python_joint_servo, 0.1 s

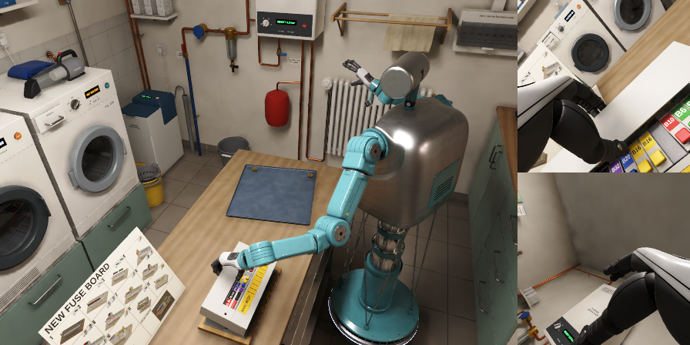R joints 38 61 -35 135 -29 -50 63, 529 -257 1294, 97 -11 -22, 25 32 91, 96, tips 15 -12 123, 21 106 124, 4 106 125. L joints -17 41 85 67 62 -76 -53, 141 782 965, 15 8 -99, -89 -43 -17, 50, tips 19 -15 125, 20 -80 125, 4 -80 125. Torso joints 388. Base. Camera -614 1225 2014, 64 -50 -58, -63 -78 -3
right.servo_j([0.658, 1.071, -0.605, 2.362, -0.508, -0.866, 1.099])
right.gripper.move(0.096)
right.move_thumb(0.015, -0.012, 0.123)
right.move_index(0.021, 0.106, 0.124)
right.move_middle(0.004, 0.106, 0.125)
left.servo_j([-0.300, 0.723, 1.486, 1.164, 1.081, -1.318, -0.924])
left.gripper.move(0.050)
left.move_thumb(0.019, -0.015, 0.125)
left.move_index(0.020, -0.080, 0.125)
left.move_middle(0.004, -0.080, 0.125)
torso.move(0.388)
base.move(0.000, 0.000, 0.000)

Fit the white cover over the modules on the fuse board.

right.servo_j([0.656, 1.071, -0.605, 2.362, -0.509, -0.865, 1.101])
left.servo_j([-0.293, 0.712, 1.481, 1.163, 1.083, -1.304, -0.937])
left.gripper.move(0.036)
left.move_thumb(0.021, -0.059, 0.109)
left.move_index(0.020, -0.052, 0.119)
left.move_middle(0.004, -0.065, 0.122)
